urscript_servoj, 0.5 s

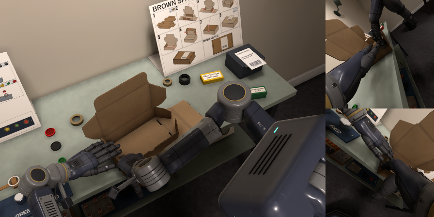R joints -6 90 -98 92 51 -86 98, 436 120 845, 3 1 -100, 100 8 3, 96, tips 15 -13 123, 22 104 125, 3 106 126, -12 107 121, -28 105 102. L joints 47 49 -48 69 91 -87 -78, 536 196 807, 13 -33 -94, -15 93 -34, 32, tips 56 -104 74, 27 -148 91, 4 -155 100, -18 -147 95, -40 -123 85. Torso joints 467. Base. Camera -47 258 1758, 57 -31 -76, -50 -87 -2
servoj([-0.1124, 1.5629, -1.7042, 1.5992, 0.8841, -1.5037, 1.7057]) # right
rq_move(0) # right
set_thumb([0.015, -0.013, 0.123]) # right
set_index([0.022, 0.104, 0.125]) # right
set_middle([0.003, 0.106, 0.126]) # right
set_ring([-0.012, 0.107, 0.121]) # right
set_little([-0.028, 0.105, 0.102]) # right
servoj([0.8119, 0.8491, -0.8421, 1.1972, 1.5797, -1.5153, -1.3528]) # left
rq_move(169) # left
set_thumb([0.056, -0.104, 0.074]) # left
set_index([0.027, -0.148, 0.091]) # left
set_middle([0.004, -0.155, 0.100]) # left
set_ring([-0.018, -0.147, 0.095]) # left
set_little([-0.040, -0.123, 0.085]) # left
set_torso([0.467])
set_base([0.000, 0.000, 0.0000])

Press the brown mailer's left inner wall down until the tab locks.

servoj([-0.1081, 1.5600, -1.7028, 1.5955, 0.8965, -1.5014, 1.6960]) # right
rq_move(22) # right
set_index([0.006, 0.090, 0.126]) # right
set_middle([0.021, 0.106, 0.123]) # right
set_little([-0.028, 0.104, 0.102]) # right
servoj([0.8020, 0.8549, -0.8787, 1.1833, 1.5131, -1.5106, -1.3397]) # left
rq_move(210) # left
set_index([0.029, -0.129, 0.111]) # left
set_middle([0.005, -0.146, 0.110]) # left
set_ring([-0.016, -0.135, 0.107]) # left
set_torso([0.466])
set_base([0.000, 0.000, 0.0005])
